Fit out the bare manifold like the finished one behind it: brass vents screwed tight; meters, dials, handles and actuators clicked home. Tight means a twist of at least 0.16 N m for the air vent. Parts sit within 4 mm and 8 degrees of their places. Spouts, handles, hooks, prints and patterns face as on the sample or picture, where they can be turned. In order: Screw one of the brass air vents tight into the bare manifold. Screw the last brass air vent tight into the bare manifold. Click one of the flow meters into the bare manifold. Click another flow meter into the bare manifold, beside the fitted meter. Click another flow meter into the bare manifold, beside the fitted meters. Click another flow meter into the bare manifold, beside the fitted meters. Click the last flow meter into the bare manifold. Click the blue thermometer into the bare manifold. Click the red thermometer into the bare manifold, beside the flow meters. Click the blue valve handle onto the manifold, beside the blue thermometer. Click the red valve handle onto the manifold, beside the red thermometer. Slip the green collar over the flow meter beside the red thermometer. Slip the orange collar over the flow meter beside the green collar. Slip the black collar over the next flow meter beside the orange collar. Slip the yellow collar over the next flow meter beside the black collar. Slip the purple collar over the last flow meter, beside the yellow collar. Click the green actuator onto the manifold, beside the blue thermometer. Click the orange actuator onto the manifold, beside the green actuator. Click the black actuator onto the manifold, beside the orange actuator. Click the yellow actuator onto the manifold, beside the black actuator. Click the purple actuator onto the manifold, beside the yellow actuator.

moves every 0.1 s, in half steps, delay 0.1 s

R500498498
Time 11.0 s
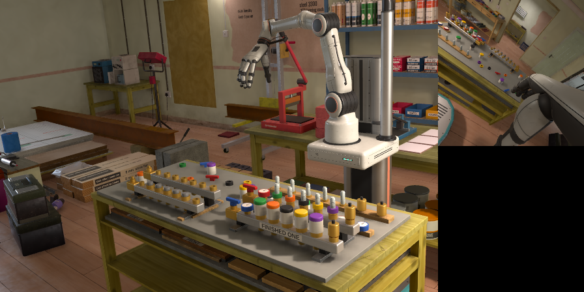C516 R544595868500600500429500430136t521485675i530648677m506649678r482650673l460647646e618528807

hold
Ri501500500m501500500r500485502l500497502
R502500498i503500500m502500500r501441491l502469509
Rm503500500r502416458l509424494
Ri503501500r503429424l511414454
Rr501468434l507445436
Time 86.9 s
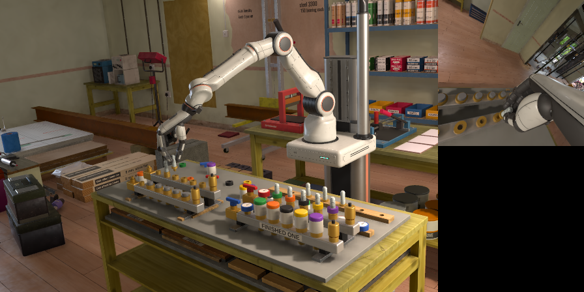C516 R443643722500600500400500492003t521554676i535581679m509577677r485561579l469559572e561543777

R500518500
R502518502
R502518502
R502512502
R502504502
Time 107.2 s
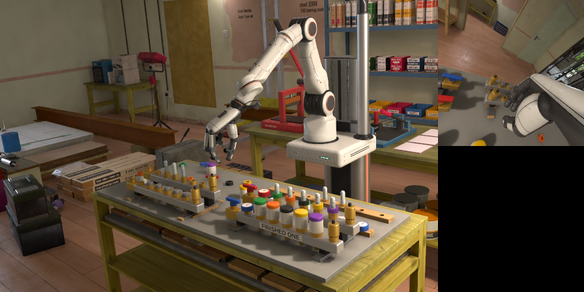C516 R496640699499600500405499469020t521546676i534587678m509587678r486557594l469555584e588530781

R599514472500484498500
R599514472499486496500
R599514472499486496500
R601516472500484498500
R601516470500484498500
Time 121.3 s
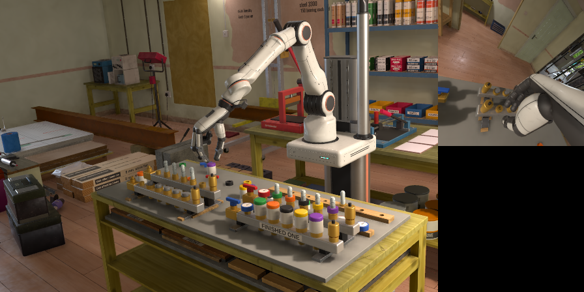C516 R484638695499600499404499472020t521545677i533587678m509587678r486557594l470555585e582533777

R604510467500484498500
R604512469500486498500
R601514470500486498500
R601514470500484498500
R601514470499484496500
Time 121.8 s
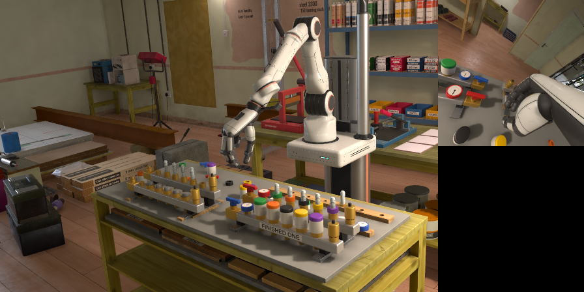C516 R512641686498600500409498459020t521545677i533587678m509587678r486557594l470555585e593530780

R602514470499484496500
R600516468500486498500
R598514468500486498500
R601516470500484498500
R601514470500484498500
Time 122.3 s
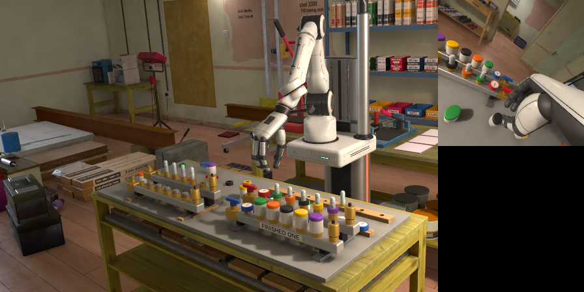C516 R540645677499600500416499446020t521545677i533587678m509587678r486557594l470555585e599528781

R601516470499486496500
R599516470499486496500
R601516470500484498500
R599516470500484498500
R598518468500484498500
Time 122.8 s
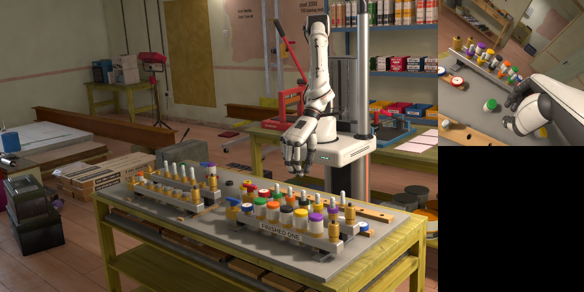C516 R568649668499600500424499435020t521545677i533587678m509587678r486557594l470555585e604529779

R598520468500486498500
R593522471499486496500
R581522475499486496500
R556522483
R533520491498496498500
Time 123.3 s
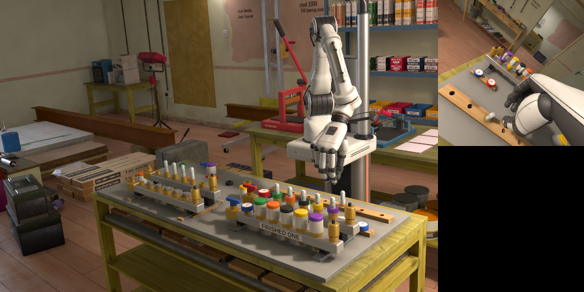C516 R594655660499600500434499425020t521545677i533587678m509587678r486557594l470555585e609531772

R514516498
R502508502
hold
hold
hold
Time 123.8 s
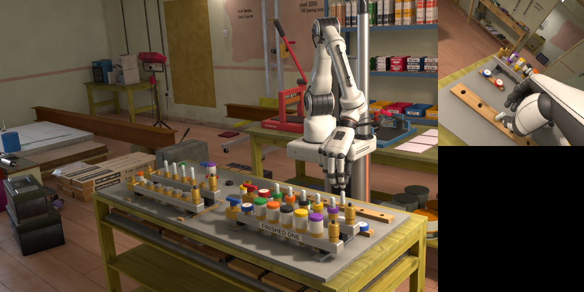C516 R598659658500600499435499424020t521545677i533587678m509587678r486557594l470555585e610532769

hold
hold
R496498503
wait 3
R501508504
R501518504502500500500
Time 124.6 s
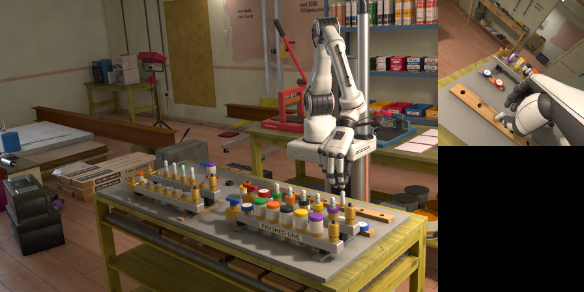C516 R598659658500600499435499424020t521545677i533587678m509587678r486557594l470555585e610532769

R501532504
R500538502
R501536504
R500524502
R500512502
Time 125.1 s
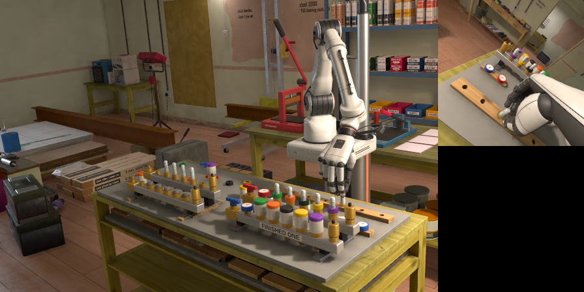C516 R598667659500600501435500424020t521545677i533587678m509587678r486557594l470555585e610534764

R500504502t500504500i500498500m500497500
Rt500506500i500496500m500495500
R498500502t500506500
Rt500506500i500496500m500495500
R500502502t500505500i500501500m500495500
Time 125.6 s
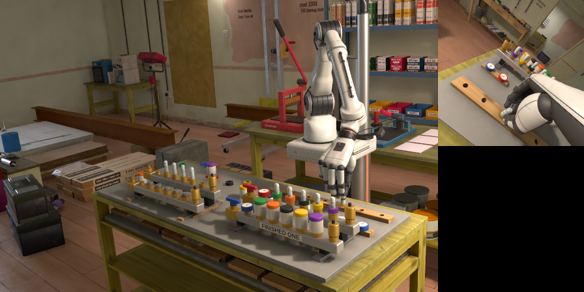C516 R598669659500600500435500424011t521551677i533584678m509583678r486557594l470555585e610535762

Rt500500499i500501500m500495500
Rm500495500
Rt501505498i500497499m499499499l500500499
Rt501512498i499495499m499497498r500501497l500501497
Rt501510498m500499498r500500496l501500496
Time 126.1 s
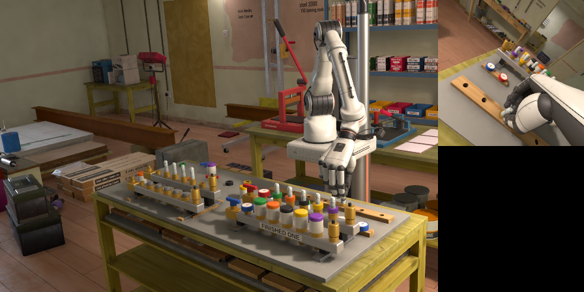C516 R598670659500600500435500424008t521552676i534584678m509577678r486557594l470555585e610535762

Rt501509498i499495499m500497499r500500496l501501496
Rt501509497i499493498m500497498r500500496l501501496
Rt501510497m500496498r500500496l501501496
Rr500501496
Rr500501496l500501497
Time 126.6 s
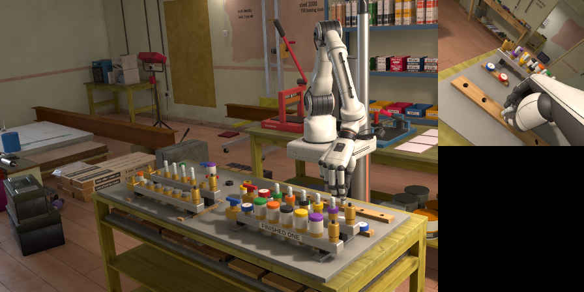C516 R599670659500600500435500424004t521555676i534584678m509577677r486557588l470557579e610535762

Rr500501496l500501497
R498496502
R498486502r499501496l500501497
R499472504
R496446503500504500500
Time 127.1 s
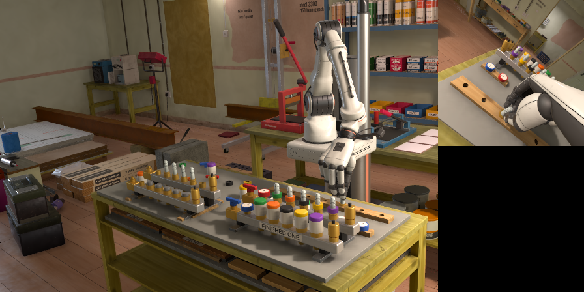C516 R598669659500600500435500424004t521555676i534584678m509577677r486558582l470558574e610535763

R490424504500508500500t502510497m499497499r500502499l500501499
R467422511500510500500i498493498
R438434520500512500500t502512496i498492497r500502499
R415456526502514498500t502513496i498491497m500496499
R403474528502516500500t502514495i499490496m500496498r499501499
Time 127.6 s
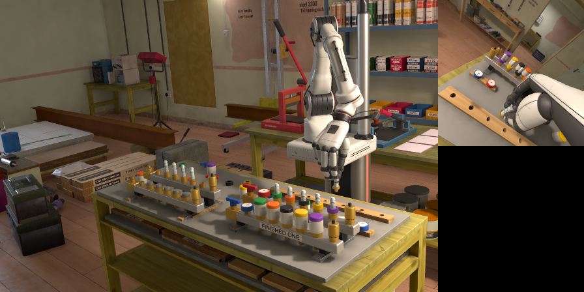C516 R591652661500600500430500429004t521555676i533584678m508577677r486560580l469559572e608530774

R399482528500516500500
R401484528500514502500i498490497
R401484530500514502500
R399482530500514502500
R401480528500514502500
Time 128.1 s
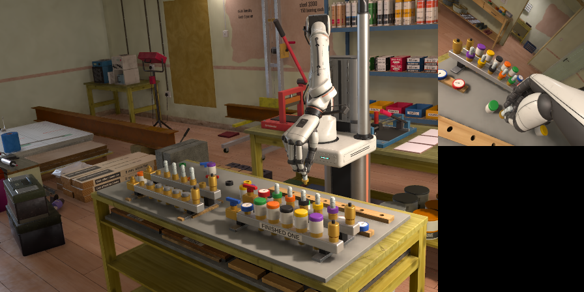C516 R564647668501600500420501440002t520557676i534584678m508576677r485561579l469560572e603529779

R399480528498514502500
R399482530498516502500
R401482530500516502500
R403482530500514502500
R401484528500514502500t503512496i498489496m500498499
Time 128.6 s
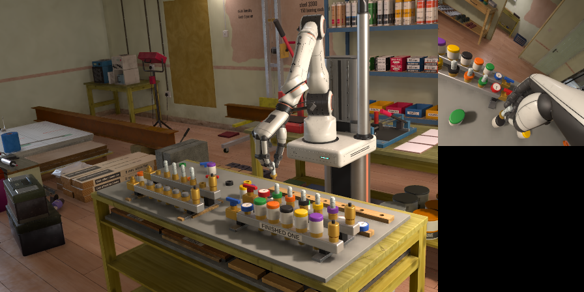C516 R536642676502600500413501451002t520557676i534584678m508576677r485561579l469560572e598529780

R399482530501514504500
R401482528501514504500
R401482528500514502500
R401484530500516502500
R399482530500516502500
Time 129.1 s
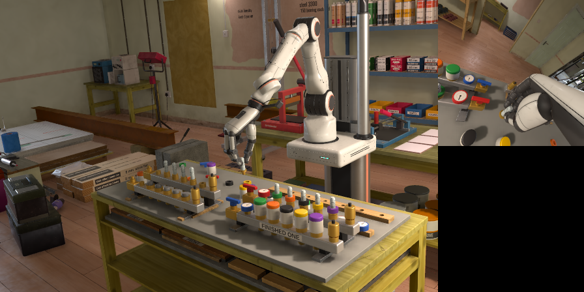C516 R509638683502600500407501463002t520556676i534584678m509576677r485561579l469560572e590531777

R401482528498514502500
R403482528499514504500
R405486529501514504500
R417506525500514502500
R432526521500512502500t504510497m500499500
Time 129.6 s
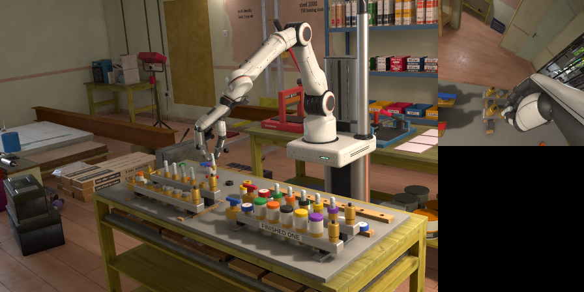C516 R481634690501600500403501476002t520556676i534584678m509576677r485561579l469560572e580535773

R463536510501508504500t504512496i497488496
R486532504t504513496
R500520500498502502500
R502508500t503511497i498489496
R502502502500500502500t503508498i498490497m500501500
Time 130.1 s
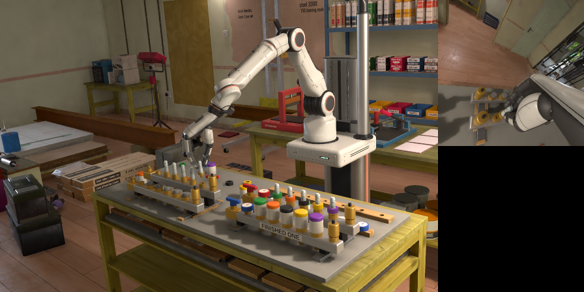C516 R471641693501600500401501483002t521556676i534584678m509576677r485561579l469560572e573539770

hold
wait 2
R502498502
hold
R504498501
hold
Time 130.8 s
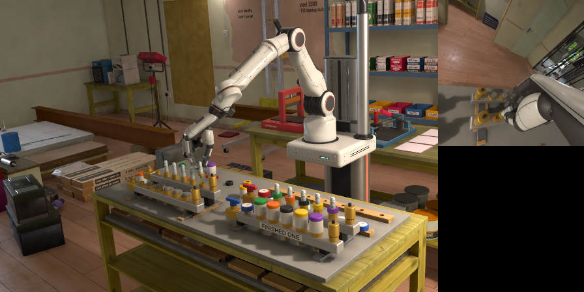C516 R472642693500600500401500483003t521556676i534584678m508577677r485561579l469560572e573539770

hold
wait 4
R502504502498500500500
R502512502
R501518504496500503500
R500518502
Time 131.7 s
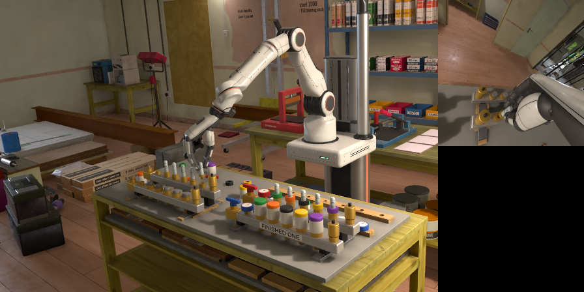C516 R472644693500600499401500483003t521556676i534584678m508577677r485561579l469560572e573539770

R502518502498500502500
R502516502
R500510502
R500504502
hold
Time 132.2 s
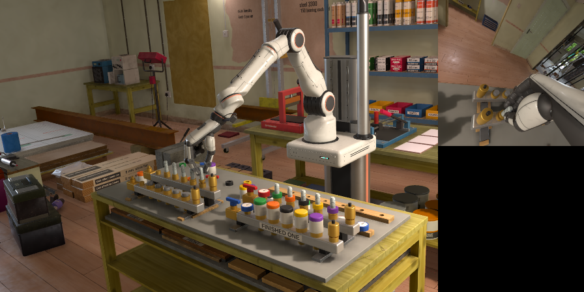C516 R472648693499600498402498483003t521556676i534584678m508577677r485561579l469560572e572540769

hold
hold
R501504504t505516494i498487495m500497499r500500501l501499501
R503512504t505524491i497483494m500493498
R503516504i497483493m500493497
R502514502t505524491i496482493r500501499
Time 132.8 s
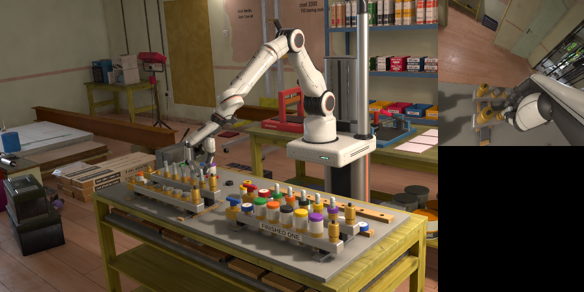C516 R472650693499600498401498483002t521557676i534584678m509576677r486560580l469559573e572540769

R503520504t506527489i496480492m500493497l500501499
R503524504t507531487i496479492m499492496
R503526504t505535485i496482493m499487493
R503530504
Rm499491494
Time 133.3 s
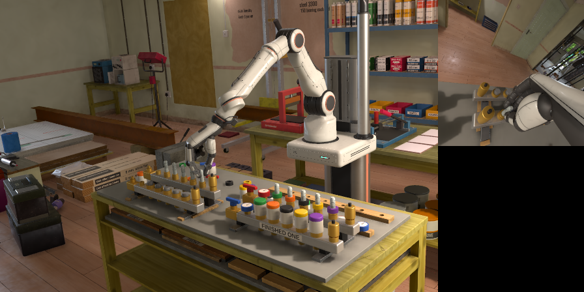C516 R472651693498600497402497483000t520558676i534583678m508572675r486561579l468560572e572540768

Rt506533485m499492495
hold
hold
R498516502
R498506502
R496500501
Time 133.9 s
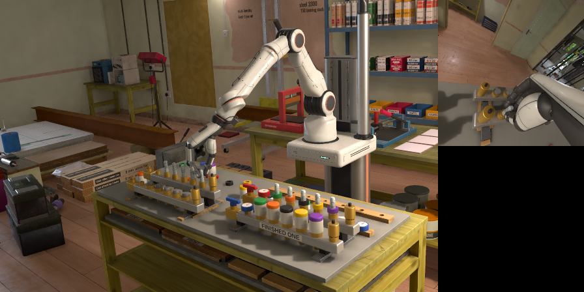C516 R473651693498600497402497483000t520559675i534585678m508570674r486561579l468560572e572540768

R496494501
hold
hold
R496492501
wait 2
R496494501t503517494i498490497m500496498
Rt500501500i500499500m500500501
R498496500t500499500i500501500m500501500
Rt500499500i500502500m500502500
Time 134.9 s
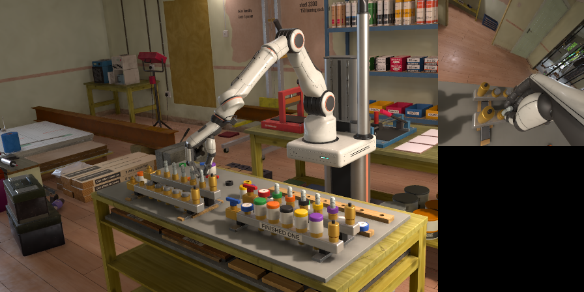C516 R472651693499600498401498483000t520556676i534586678m508570674r486561579l468560572e572540768

R498496502t500499499i500502499m500503499
Rt500498499i500503500m500504500
Rt501493500i500505500m500512503r500497504l501497503
Rt501492500i500503500m501516504r500496505l500498504
R502494500t501493501i499500500m502516505r500497509l501497508
R502484502t501498501i500497500m501506502r500499506l501499505
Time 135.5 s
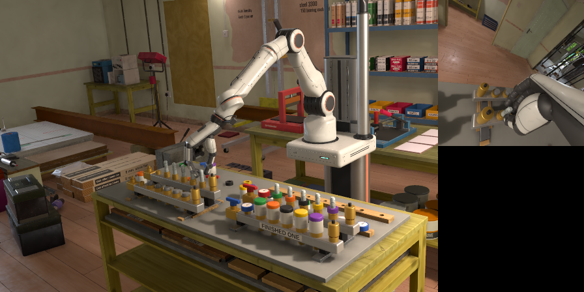C516 R472650693499600498401498483015t520549676i534591678m508581676r486558583l469557575e572540768

R504470499i500496500m500500501
R511450494m500497500r500500503l501500502
R528440485t500496500i500502500m500503500r500500503l501500502
R555452467t500490500i500509500m500509500r500500503l500500502
R579474449502498500500t500486500i500513500m500513500r500500503l500500503
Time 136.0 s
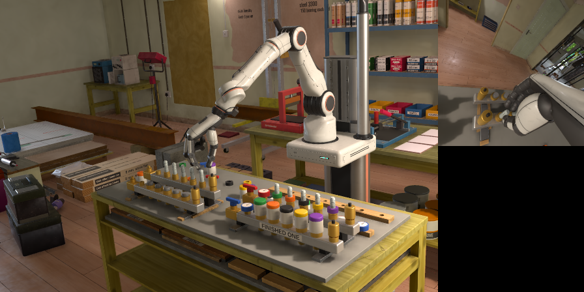C516 R475640691498600497401498483019t521546677i534587678m509587678r486557590l470556581e576538771

R588488441m500510500
R590492441502496498500r500500502
R590494443l501499501
R590496445500496498500
R592498443
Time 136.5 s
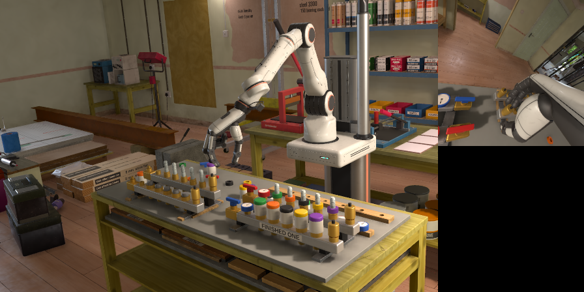C516 R498636676498600498402498481046t521533677i534600678m509601678r486557594l469556584e584536768

R588498443500496498500
R588498443
R588500443500496498500
R588498443
R590498443502496498500
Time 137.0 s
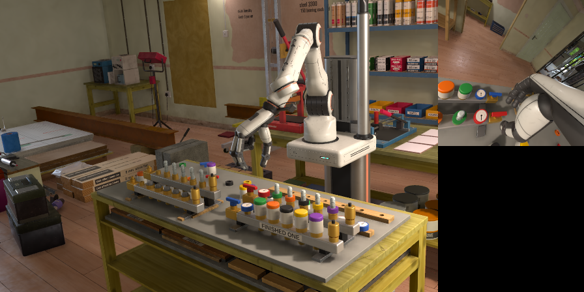C516 R523636660498600498402498478047t521532677i534600678m509601678r486557594l470555585e591536763

R589500445
R588498443500496498500
R587498446
R587498446500496498500
R588500443
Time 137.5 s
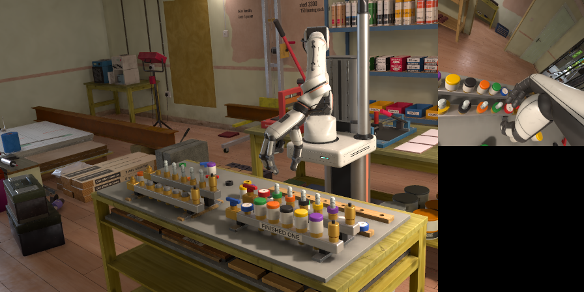C516 R548636643499600499403499476047t521532677i534600678m509601678r486557594l470555585e598541754

R588500443
R587504446500498500500
R589510445
R588518443500496498500
R585524446
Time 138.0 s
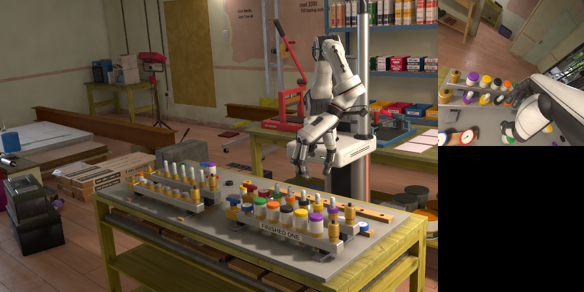C516 R572637627499600500403499474047t521532677i534600678m509601678r486557594l470555585e606549741

R581532449
R577542451
R570558456
R559572462
R542582473498502498500
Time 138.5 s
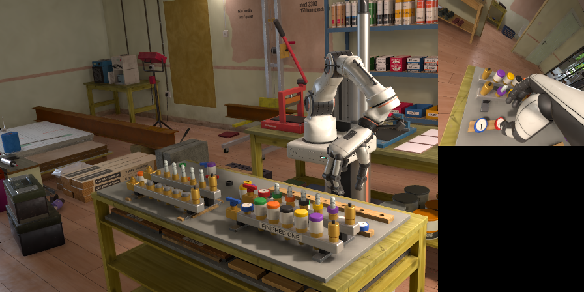C516 R594648613499600500404499473047t521532677i534600678m509601678r486557594l470555585e615566728

R526580486498504498500
R512560496
R502538500
R498518502
R498508502
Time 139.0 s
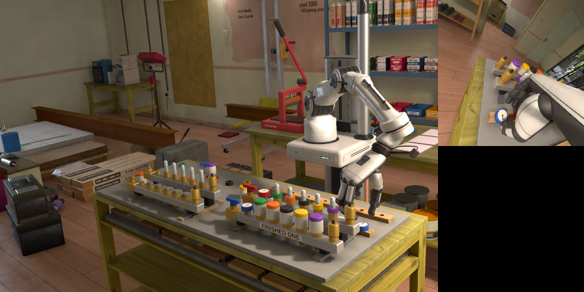C516 R601667608500600500403500475047t521532677i534600678m509601678r486557594l470555585e619579721

hold
hold
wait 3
R499496504
hold
R499496504
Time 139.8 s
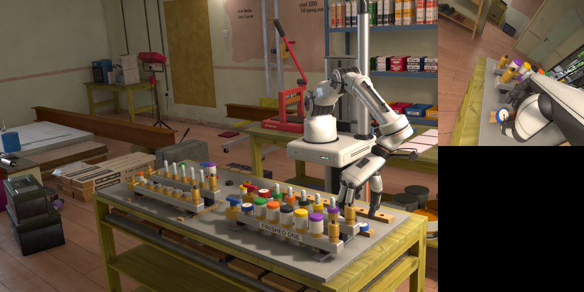C516 R601668608500600500403500475047t521532677i534600678m509601678r486557594l470555585e618579721

R499498504
hold
hold
R503504504
R505514503
R505524503502502500500
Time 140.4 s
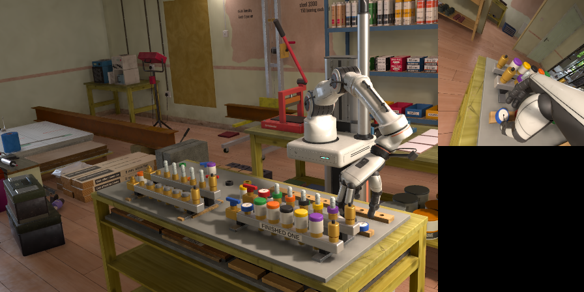C516 R601669608500600500403500475047t521532677i534600678m509601678r486557594l470555585e618578721

R503528504
R501522504
R500510502t500502500m500499500
R500502502t500506500i500495500m500495500
hold
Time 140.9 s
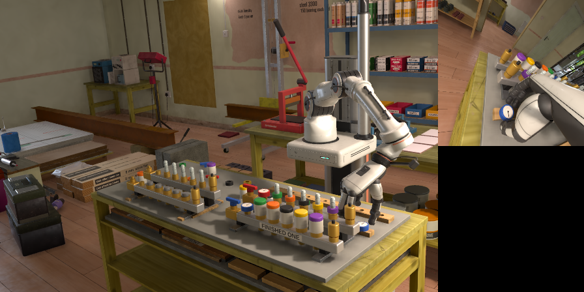C516 R602675608500600501403500475046t521533677i534600678m509601678r486557594l470555585e619582720

R499500504t500505500i500495500m500495500
Rt500504500i500495500m500495500
Rt500499500i499500500m500495500
Ri500501500m500498500
Rt501510498i499496499m500497498r500500498l500501499
Rt502519495i499491498m500494497r500500496l501500496
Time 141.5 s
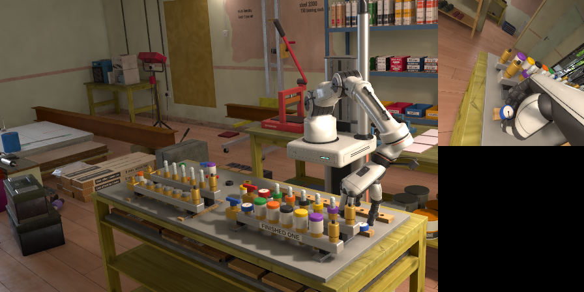C516 R601676608500600501403500475036t521537677i533596678m509593678r486557594l470555585e619582720

Rt501516497i499493499m500495498r500500496l501501496
R500490502t501516496i499492498m500493498r500500496l501501496
R500476502r500500496l501501496
R499450504498496500500i499491498r500500496
R493426507500494500500t501516496r500501496l500501497
